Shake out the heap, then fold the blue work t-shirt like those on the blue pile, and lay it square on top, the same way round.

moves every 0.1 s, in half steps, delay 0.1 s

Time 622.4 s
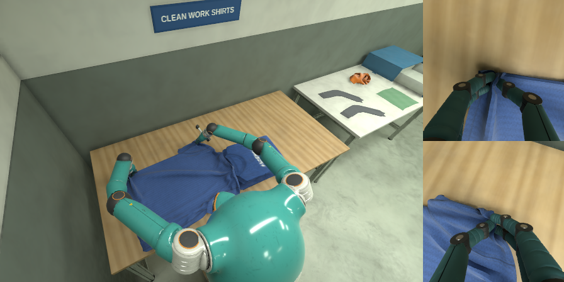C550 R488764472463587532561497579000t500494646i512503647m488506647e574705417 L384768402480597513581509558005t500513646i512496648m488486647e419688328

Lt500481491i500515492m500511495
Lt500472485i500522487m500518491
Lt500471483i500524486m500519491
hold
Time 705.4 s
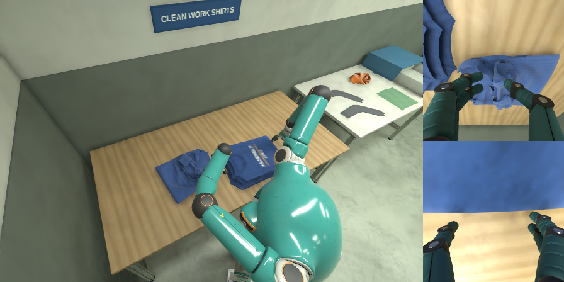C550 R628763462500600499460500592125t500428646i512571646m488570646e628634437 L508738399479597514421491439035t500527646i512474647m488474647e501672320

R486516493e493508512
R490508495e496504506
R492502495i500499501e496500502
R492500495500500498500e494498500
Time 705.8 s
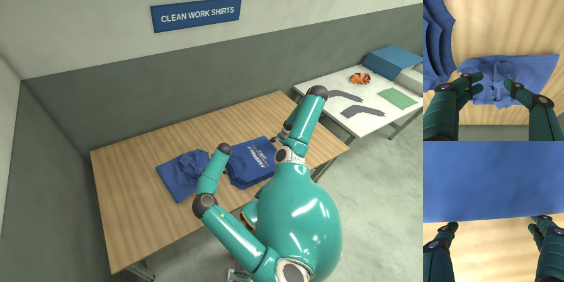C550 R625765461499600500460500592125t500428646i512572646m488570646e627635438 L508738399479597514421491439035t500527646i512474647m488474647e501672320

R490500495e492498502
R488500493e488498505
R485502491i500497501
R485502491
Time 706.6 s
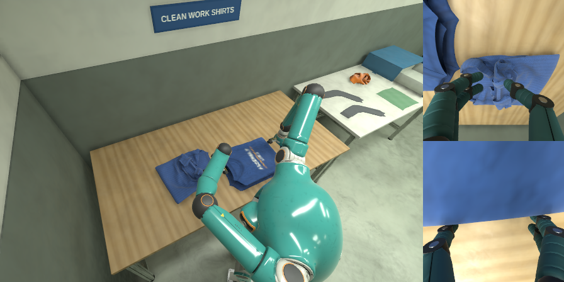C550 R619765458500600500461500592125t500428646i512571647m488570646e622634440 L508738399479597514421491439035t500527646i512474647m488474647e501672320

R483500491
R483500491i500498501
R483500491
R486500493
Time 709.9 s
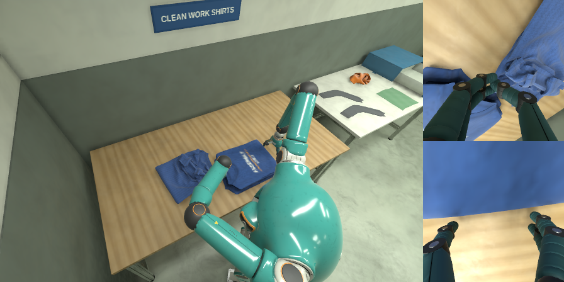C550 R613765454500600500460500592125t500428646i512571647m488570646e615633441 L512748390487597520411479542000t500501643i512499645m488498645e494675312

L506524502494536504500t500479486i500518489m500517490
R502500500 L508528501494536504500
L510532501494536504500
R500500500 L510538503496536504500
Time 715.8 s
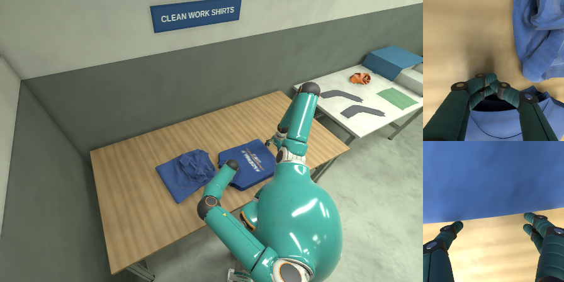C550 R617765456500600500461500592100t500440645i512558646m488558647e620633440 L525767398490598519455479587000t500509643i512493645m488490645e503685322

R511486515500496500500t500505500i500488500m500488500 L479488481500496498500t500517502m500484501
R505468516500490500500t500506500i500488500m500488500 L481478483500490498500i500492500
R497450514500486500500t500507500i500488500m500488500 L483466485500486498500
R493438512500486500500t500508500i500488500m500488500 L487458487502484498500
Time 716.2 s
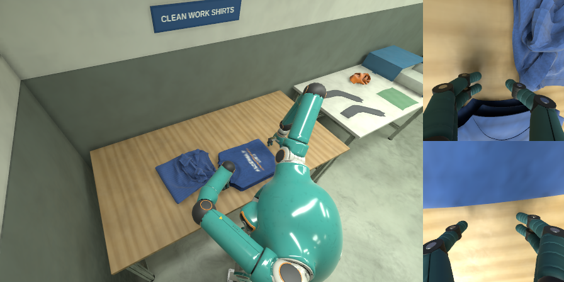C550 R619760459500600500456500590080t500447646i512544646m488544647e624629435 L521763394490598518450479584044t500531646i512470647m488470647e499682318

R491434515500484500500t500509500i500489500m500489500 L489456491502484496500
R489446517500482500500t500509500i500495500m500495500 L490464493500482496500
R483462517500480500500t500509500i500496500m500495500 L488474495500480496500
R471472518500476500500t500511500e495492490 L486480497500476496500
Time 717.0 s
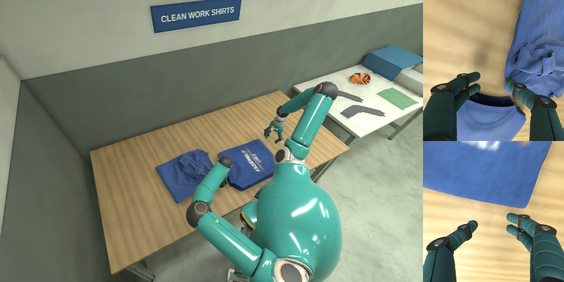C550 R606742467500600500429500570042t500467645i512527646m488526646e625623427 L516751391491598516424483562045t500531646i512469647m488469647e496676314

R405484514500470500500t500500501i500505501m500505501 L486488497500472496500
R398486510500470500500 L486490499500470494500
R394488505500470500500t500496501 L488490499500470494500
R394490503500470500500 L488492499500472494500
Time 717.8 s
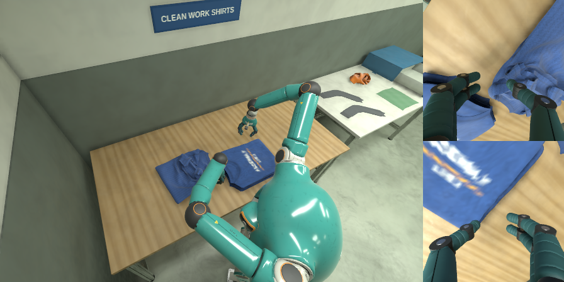C550 R562737469500600500405500531045t500468646i512531647m488530647e615635443 L510747390492599513403489523045t500531646i512469647m488469647e495675313

R415500481500474500500 L488500499500476494500
R418500477502476498500 L488500499500478494500
R418500477502476498500 L490500499498478494500
R418502477502476498500 L490500499498478494500
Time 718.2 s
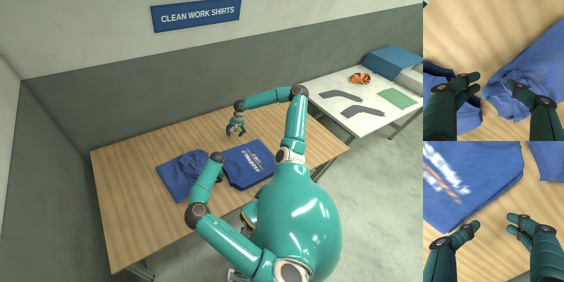C550 R543737465502600501401502512045t500468646i512531647m488530647e608650453 L508747390494599511400494505045t500531646i512469647m488469647e495676313

R418504477502478498500 L490502501500480494500
R418506475502478498500 L488502499500480494500
R418506475502478498500 L488500499500480494500
R418506473502478498500 L488500499498480494500
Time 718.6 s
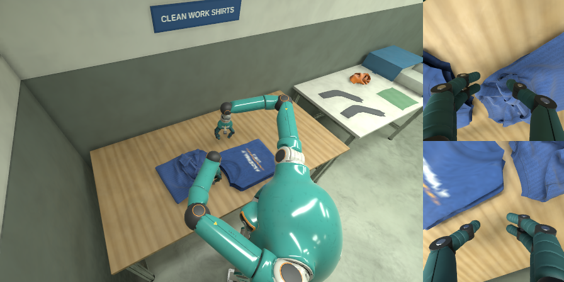C550 R525738460503600502400503495045t500468646i512531647m488530647e595672460 L506747390497600509401498490045t500531646i512469647m488469647e494677312

R418508473504476498500 L490500499498480494500
R418510471504476498500 L492500501500480494500
R418510469502478498500 L490500501500480494500
R418510467502478498500 L488502501500480494500
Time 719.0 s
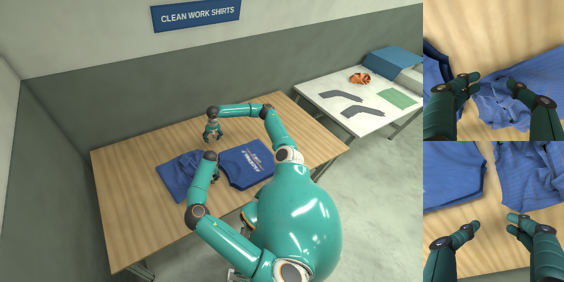C550 R507739454505600504403506477045t500468646i512531647m488530647e576684458 L504747389501600508403503474045t500531646i512469647m488469647e494678312

R418512467502478498500 L490502501500480494500
R418514465502476498500 L492502501500480494500
R418516463502476498500e417512461 L490502501498478494500
R417518459502478500500 L490502501498478494500
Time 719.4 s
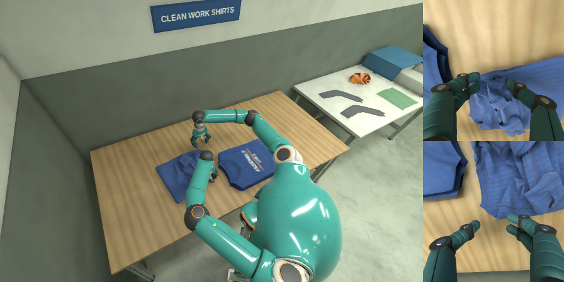C550 R489742447506600505408508461045t500468646i512531647m488530647e557690451 L501747390504600508409507460045t500531646i512469647m488469647e495679312

R419518459502478500500 L490502501500480496500
R427518460502480498500 L492504501500482496500
R438514464502482500500 L492502501500484496500
R452512473502486500500 L496502500500488496500
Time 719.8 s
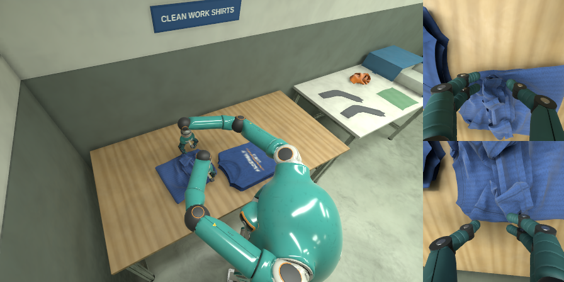C550 R472746438507599507416510447045t500468646i512531647m488530647e541691440 L499748390506600507416509446045t500531646i512469647m488469647e495679312

R469510482502492500500 L498502500500492498500
R483506489 L498500500
R496502496500498502500
hold
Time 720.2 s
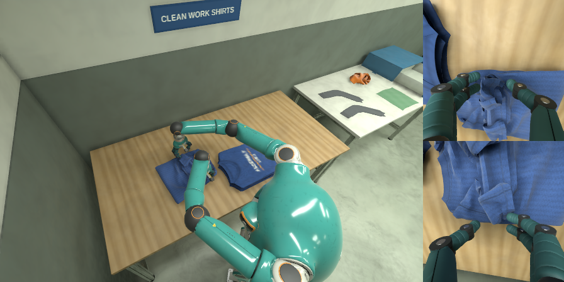C550 R466748435507599509419511442045t500468646i512531647m488530647e537692436 L499748390507599508419510442045t500531646i512469647m488469647e494680312

hold
B501501500
B504504500
B511510500
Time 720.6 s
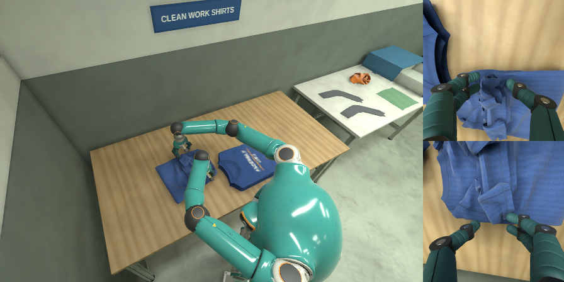C550 R466748435506599509419510442045t500468646i512531647m488530647e536692436 L499748390507599507419510442045t500531646i512469647m488469647e494680312

R496500498 B519518500
B526525500
B531529500
B535532500
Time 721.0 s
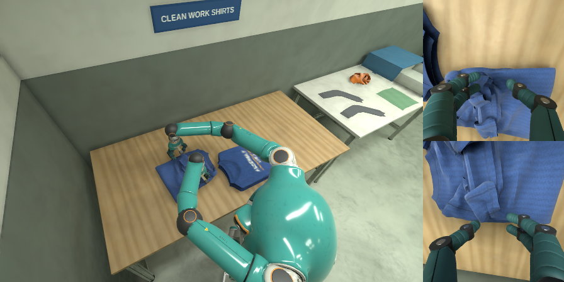C550 R455748429506599509419510442045t500468646i512531647m488530647e524692429 L488748384507599507419510442045t500531646i512469647m488469647e481680305

B535532500
B533531500
B530528500
B525524500
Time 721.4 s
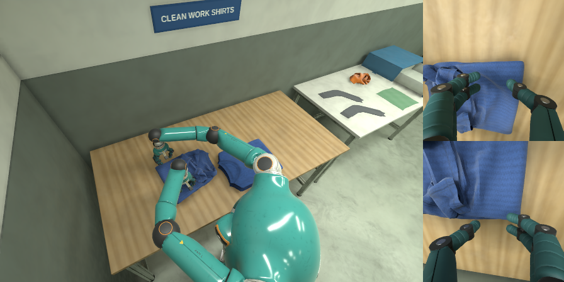C550 R437748420507599509419510442045t500468646i512531647m488530647e506692420 L469748374507599508419510442045t500531646i512469647m488469647e463680296

B518517500
B510510500
R506498504500500500500
hold
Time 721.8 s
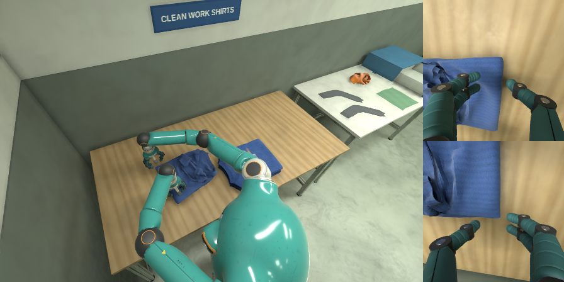C550 R428748415507599509419511442045t500468646i512531647m488530647e499692417 L461748370508599508419511442045t500531646i512469647m488469647e457680292

hold
hold
hold
hold
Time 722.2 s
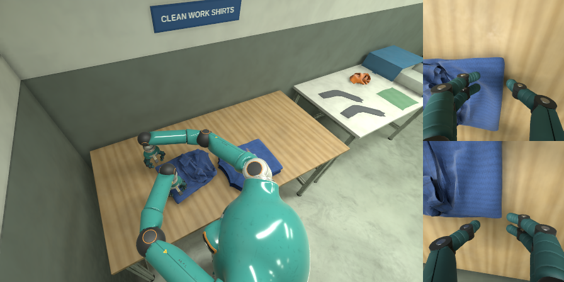C550 R429748416507599509419511442045t500468646i512531647m488530647e500692417 L462748370507599508419510442045t500531646i512469647m488469647e457680292

R500500500
hold
hold
R500508498 L498508500
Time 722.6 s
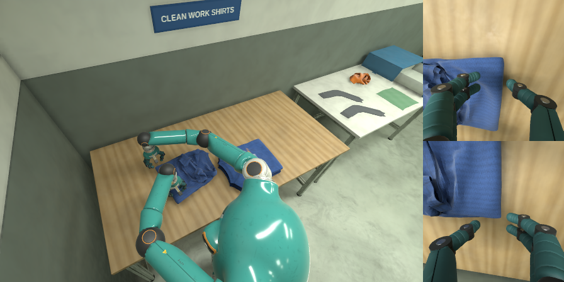C550 R429748415507599509419511442045t500468646i512531647m488530647e499692417 L461748370507599508419510442045t500531646i512469647m488469647e457680292

R502516496 L496516500
R505526492 L496526498
R505532490 L494532498
R505538490 L492536499
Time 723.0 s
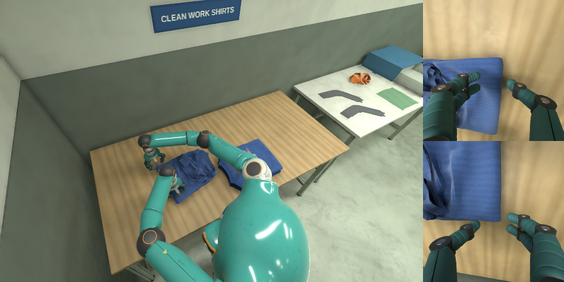C550 R430753414507599509419511442045t500468646i512531647m488530647e500694417 L460753370507599507419510442045t500531646i512469647m488469647e457683293

R505542492 L492538499
R502538494 L496536498
R502534498 L498532500
R502528500 L500526500
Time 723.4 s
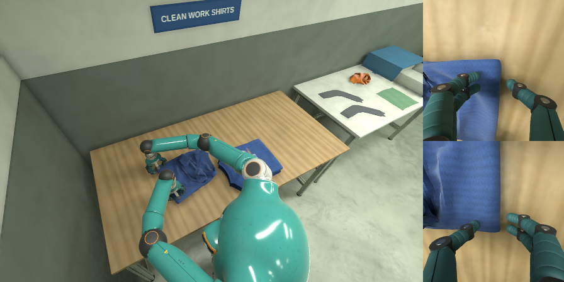C550 R430761412507599509419511442045t500468646i512531647m488530647e501699416 L459761370507599507419510442045t500531646i512469647m488469647e458687293

R502528500 L500526500
R500526500 L500522500
R500524500 L500520500
R500518500 L500516502
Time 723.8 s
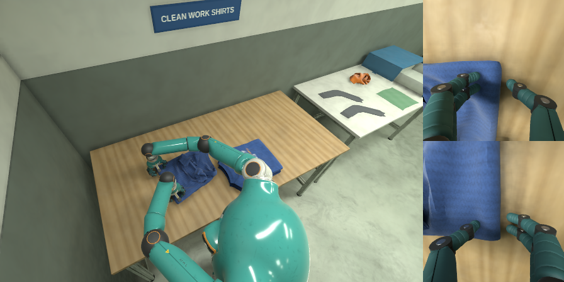C550 R431767412507599509419511442045t500468646i512531647m488530647e501701415 L459766370507599507419510442045t500531646i512469647m488469647e459690293

R500514500 L502514502
R500508502 L502508500
R500506502 L500506500
hold
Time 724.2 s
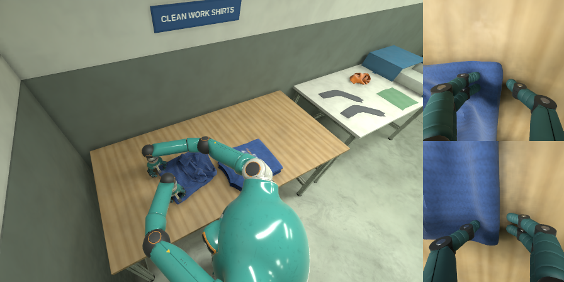C550 R431769413507599509419511442045t500468646i512531647m488530647e501702415 L459768370507599508419510442045t500531646i512469647m488469647e460691294

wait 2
Rt500504500i500496500m500496500 Lt500495500i500504500m500504500
Rt500505500i500495500m500495500 Lt500494500i500505500m500505500
Rt500505500i500495500m500495500 Lt500494500i500505500m500505500
Rt500505500i500495500m500495500 Lt500494500i500505500m500505500
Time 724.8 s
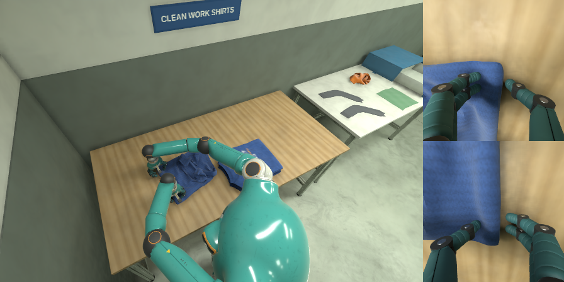C550 R431769413507599509419511442039t500471646i512527647m488527647e501702414 L460768370508599508419511442038t500527646i512472647m488472647e460691294

Rt500505500i500495500m500495500 Lt500494500i500505500m500505500
Rt500505500i500495500m500495500 Lt500494500i500505500m500505500
Rt500506500i500495500m500495500 Lt500494500i500506500m500505500
Rt500506500i500495500m500495500 Lt500494500i500506500m500505500
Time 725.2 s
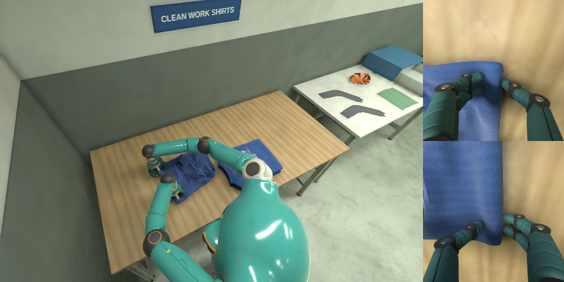C550 R431769413507599509419511442029t500475646i512522647m488522647e501702414 L460768370508599508419511442029t500521646i512475647m488475647e460691294

Rt500506500i500495500m500495500 Lt500493500i500506500m500506500
R498502498t500506500i500495500m500495500 L498504498t500493499i500507499
Rt500507499i500495500m500494500 Lt500493499i500507499m500506499
R498504500t500507499i500495500m500494500 Lt500494499i500507499m500507499
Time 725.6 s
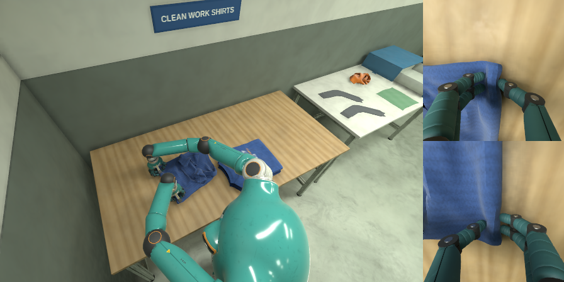C550 R431769413507599509419511442019t500480646i512517647m488517647e501702414 L460768370508599508419511442018t500514646i512479647m488478647e460691294

Rt500502499i500494500m500494500 L496506498t500494500i500507500
Ri500494499m500494499 Lt500495500m500506500
R500504500i500494499m500494499 Lt500494499i500502499m500501499
Ri500494499m500494499 Lt500493497i500507497m500506498
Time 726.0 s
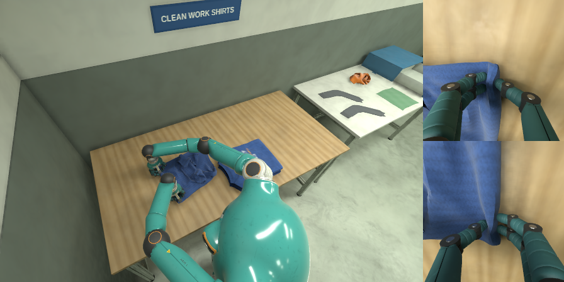C550 R431769412507599509419511442013t500481646i512512647m488511647e501702414 L460768370508599508419511442012t500510647i512481648m488481647e460691294

R500506502i500495500m500495500 L498508498t500482491i500516494m500515495
Ri500495500m500495500 Lt500474484i500524490m500523491
Ri500495500m500495500 Lt500474483i500525490m500523491
Rt500502500i500494500m500494500 Li500522491
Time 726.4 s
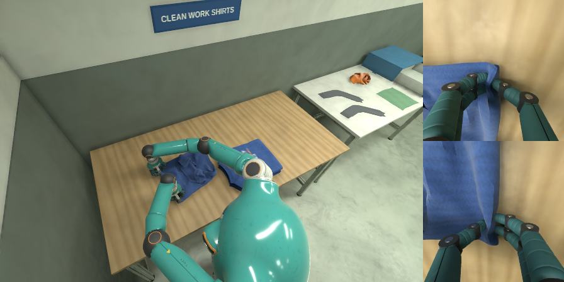C550 R431769412507599509419511442010t500480646i512508647m488506647e501702414 L460768370508599508419511442003t500505644i512485646m488484646e460691294

Ri500494499m500494499 Lt500476485
Ri500493499
Rt500513495i500492496m500491495
Rt500523490i500485492m500483491
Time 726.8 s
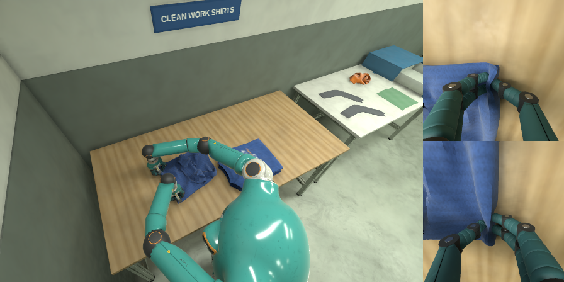C550 R431769412507599509419511442007t500480646i512504647m488503648e501702414 L460768370508599508419511442003t500505644i512486646m488485646e460691294

Rt500531484i500479487m500477486
Rm500478487
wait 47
R500498500 L498500500
R500490500 L498492500
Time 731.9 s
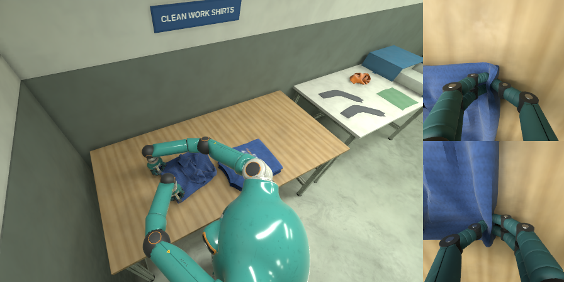C550 R431769412507599509419511442002t500483645i512502646m488502646e501702414 L460768370508599508419511442002t500505644i512486646m488485646e460691294

R500480502 L498482498
R500470502 L500470498
R500462500 L500460498
R498458496498502502500 L500456498
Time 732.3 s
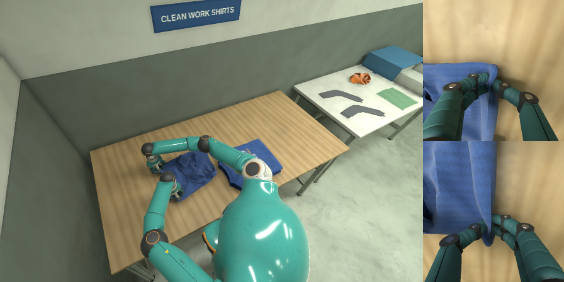C550 R430763413506599509419510442002t500483645i512502646m488502646e501700416 L459761370507599508419510442002t500505644i512486646m488486646e458687293

R500456498 L500456498498500502500
R500456498498500502500 L502456500496500504500
R500456498496500504500 L500454500496500504500
R500456498496500504500 L500454498496500504500
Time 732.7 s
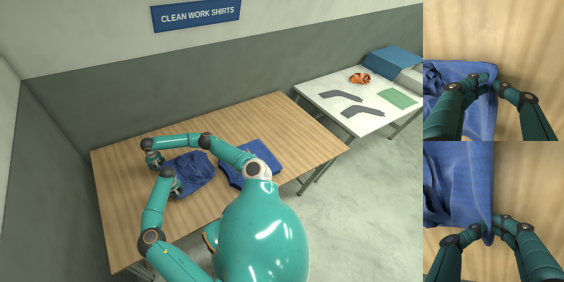C550 R430753412504600507418507443002t500483645i512502646m488502646e502696418 L459751369505600506419507442002t500505644i512486646m488486646e457681293

R500454498496500504500 L500456496498500504500
R500454498e505474510 L500456498498500504500
R502456498498500502500 L500456498496500504500
R500456498496500504500 L500456498496500504500
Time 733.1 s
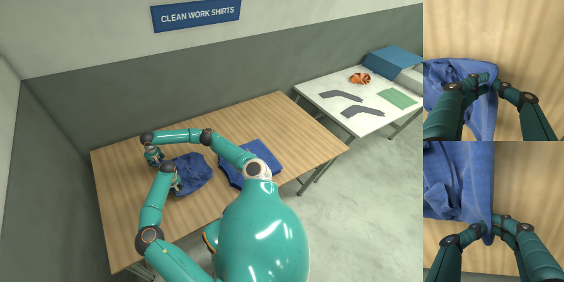C550 R430742412501600505418504442002t500483645i512502646m488502646e503691420 L459741369501600504418503442002t500505644i512486646m488486646e457674293

R500460498496500504500 L500460498498500504500
R500464498 L500466498498500504500
R500474498498500502500 L498472498
R500482498 L500482498
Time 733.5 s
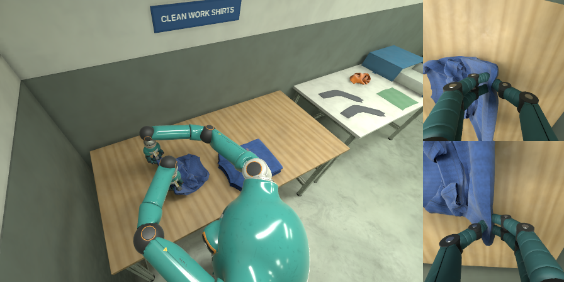C550 R430735411498600503418500442002t500483645i512502646m488502646e504688422 L459733368498600503418500442002t500505644i512486646m488486646e457669293

R502492500 L500492498
L500498500
hold
hold
hold
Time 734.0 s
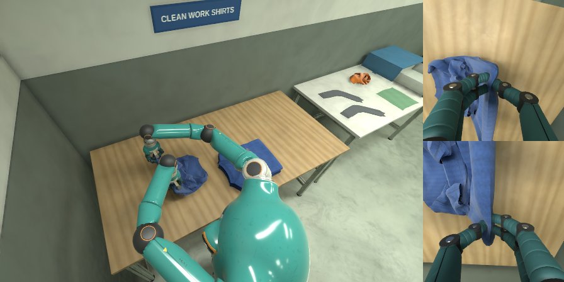C550 R430734411498600503418500442002t500483645i512502646m488502646e504687422 L459732368499600503418501442002t500505644i512486646m488486646e457668293

hold
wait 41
R500490500 L500490500498500502500
R500478498498500502500 L500480498
R498466498498500504500 L500466498500500504500
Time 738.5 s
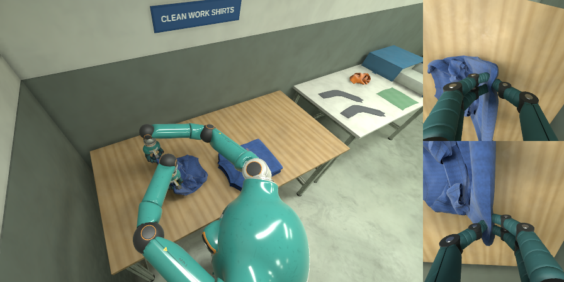C550 R430731411498600502418499442002t500483645i512502646m488502646e504686422 L459730368498600502418499442002t500505644i512486646m488486646e458667293

R498456496498500504500 L498456496498500504500
R498446494498500506500 L498446496498500506500
R500440494498500506500 L498440494498500506500
R499438492498500506500 L498438492496500506500
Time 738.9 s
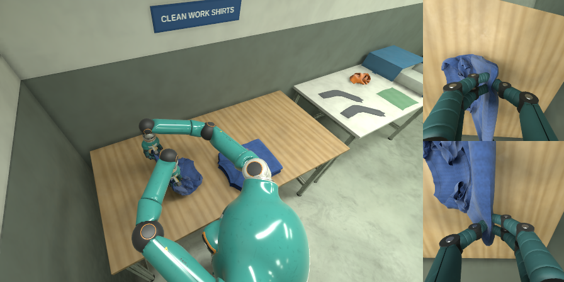C550 R429720410493600501418495443002t500483645i512502646m488502646e504682422 L459719367493600502418496443002t500505644i512487646m488486646e459660292

R498438492498500504500e500460502 L498438492496500506500
R497440490496500504500e502452502 L497440490498500506500
R497438490496500506500e502458500 L495440488498500506500
R497436490498500506500e504456498 L495438490496500506500
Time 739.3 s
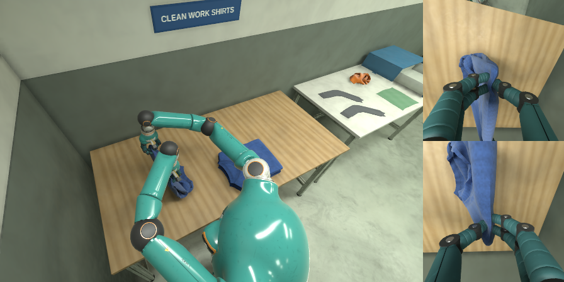C550 R429707408489599500419491443002t500483645i512502646m488502646e504673423 L458705365489599500419491443002t500505644i512487646m488486646e460652291

R499440488498500506500e502458498 L497440490496500506500
R497440488496500506500e500466496 L497440488496500506500
R497440488496500506500e498470494 L497440486496500506500
R497440484497500508500e502462494 L495440484497500508500
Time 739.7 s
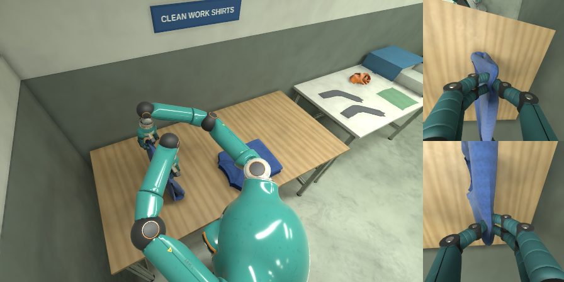C550 R428694405484599498419486443002t500483645i512502646m488502646e504665422 L457692363484599498419486443002t500505644i512487646m488486646e463644291

R497440482497500508500e501460492 L495440484497500508500
R497440480496500506500e497466488 L497440482498500506500
R497444480498500506500 L497442480498500506500
R497442478498500506500 L494442476497500508500e517456485
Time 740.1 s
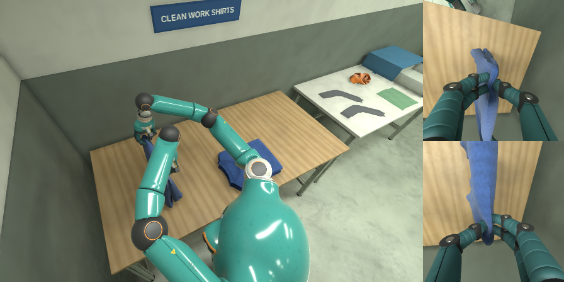C550 R427681401479598496420480443002t500483645i512502646m488502646e504658420 L456679359479598496420481443002t500505644i512487646m488486646e465637288

R496442476496502506500e501460488 L495442478497500508500e523452485
R499448478496502506500e503460488 L497448478496500506500e523456487
R499456482498500506500 L497458480496500504500e521462487
R497464484498500506500 L497464486498500504500
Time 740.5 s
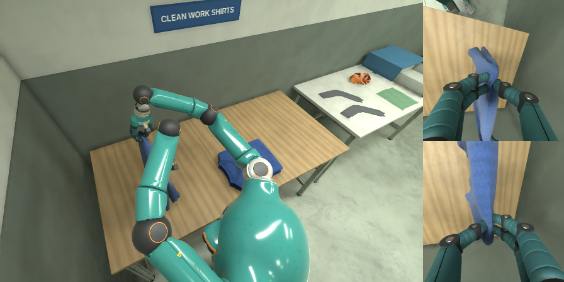C550 R426669397474596494421476444002t500483645i512503646m488502647e504650417 L455668354474596494421476444002t500505644i512487646m488486646e470627285

R497480490 L497478490
R498488496 L500488496498500502500
hold
L500500500
